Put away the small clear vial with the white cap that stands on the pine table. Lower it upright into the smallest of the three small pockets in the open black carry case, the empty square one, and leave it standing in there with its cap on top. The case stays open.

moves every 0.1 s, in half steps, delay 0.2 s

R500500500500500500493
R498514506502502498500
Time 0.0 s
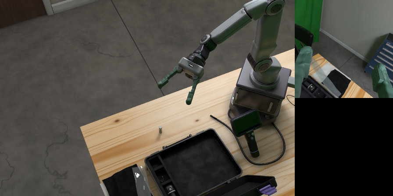C555 R506763432441526423420497560100

R492536512508502494484
R487562522514504488500
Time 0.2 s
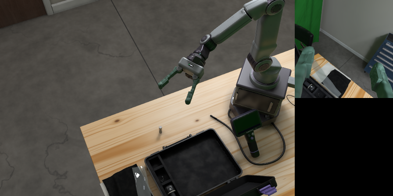C555 R506765433441527424421497561093

R483584530516506486482
R483594534518508484500
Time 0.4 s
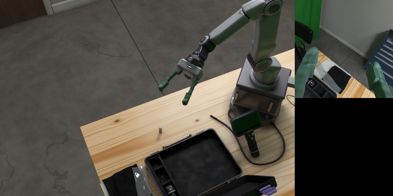C555 R504771435441533426421497561079

R483596536519508481483
R485598536521508481500
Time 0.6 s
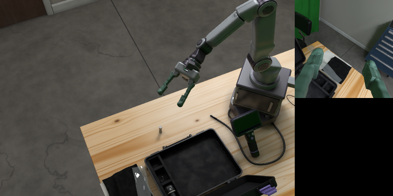C555 R502781439441541430423498563065

R485598536519508479485
R485596536519508479500
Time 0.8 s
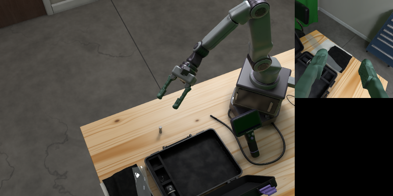C555 R500792443443550435424498565052

R487596536519508481500
R489596536519508481500
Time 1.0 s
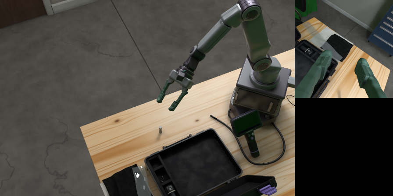C555 R499800446445557439426500567040

R489598534517508482500
R491598532517508482500
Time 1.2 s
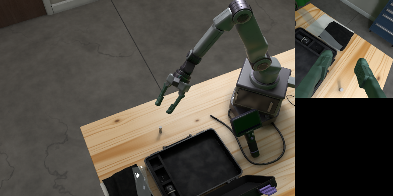C555 R498811450447565445428500569040

R493596530517508482500
R495596530516508484500
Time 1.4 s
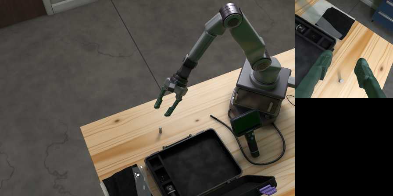C555 R496824454452573452430500572040

R497598528514508486500
R499594524512506488500
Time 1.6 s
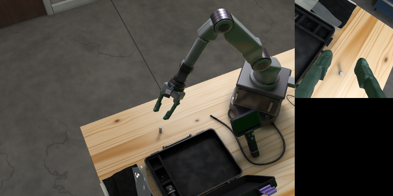C555 R495835458455579458432501574040

R500586516508504492500
R502570510506504496500
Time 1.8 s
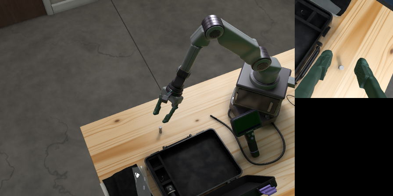C555 R495846460459583463434501575040

R502550506
R500530502
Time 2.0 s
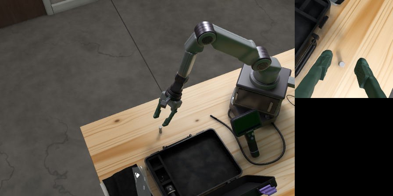C555 R495854461460585465435500576040

hold
hold
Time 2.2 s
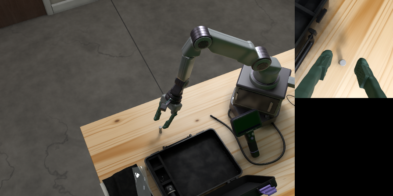C555 R495858462459585466435500576040

hold
hold
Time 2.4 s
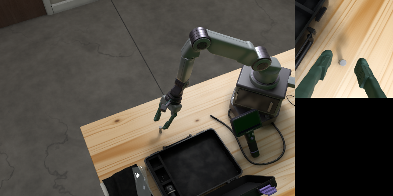C555 R495858462459585466435500576040

R498516502
R496532504
R496540502
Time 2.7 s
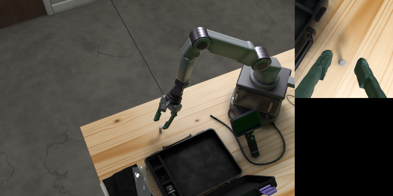C555 R495858462459585466436500576040

R498538500
R500528500
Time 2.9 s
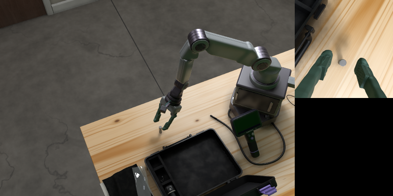C555 R495862462459585466435500576040

R500518500
R500510500
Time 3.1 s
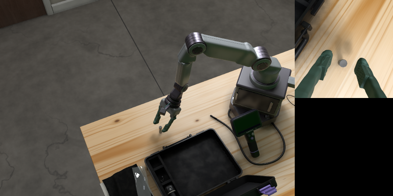C555 R495867462459585466435500576040

hold
hold
